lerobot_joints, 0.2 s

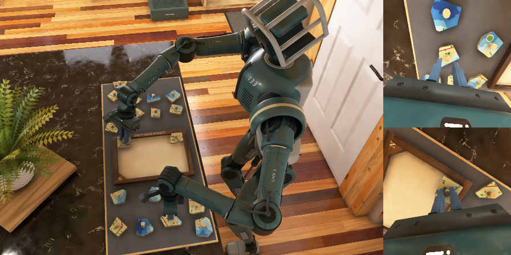R joints 92 -7 -111 43 -72 63 -5, 598 73 57, 15 19 -97, 79 -61 0, 13. L joints 40 74 -38 107 -101 96 28, 401 407 70, 0 0 -100, 3 -100 0, 26. Torso joints 461. Base. Camera 363 1033 1236, -2 -66 -75, -100 1 2
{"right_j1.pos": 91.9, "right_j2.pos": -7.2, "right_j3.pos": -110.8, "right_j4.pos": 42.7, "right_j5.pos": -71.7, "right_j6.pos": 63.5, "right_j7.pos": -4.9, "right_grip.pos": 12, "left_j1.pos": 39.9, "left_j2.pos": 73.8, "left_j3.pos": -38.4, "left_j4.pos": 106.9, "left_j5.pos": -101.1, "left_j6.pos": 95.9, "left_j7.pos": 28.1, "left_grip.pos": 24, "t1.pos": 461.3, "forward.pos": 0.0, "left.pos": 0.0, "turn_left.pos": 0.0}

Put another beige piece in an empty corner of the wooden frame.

{"right_j1.pos": 91.2, "right_j2.pos": -7.4, "right_j3.pos": -111.0, "right_j4.pos": 42.3, "right_j5.pos": -72.0, "right_j6.pos": 63.0, "right_j7.pos": -5.1, "right_grip.pos": 0, "left_j1.pos": 39.9, "left_j2.pos": 73.8, "left_j3.pos": -38.4, "left_j4.pos": 106.9, "left_j5.pos": -101.1, "left_j6.pos": 95.9, "left_j7.pos": 28.1, "left_grip.pos": 24, "t1.pos": 461.3, "forward.pos": -0.1, "left.pos": -0.2, "turn_left.pos": 0.0}
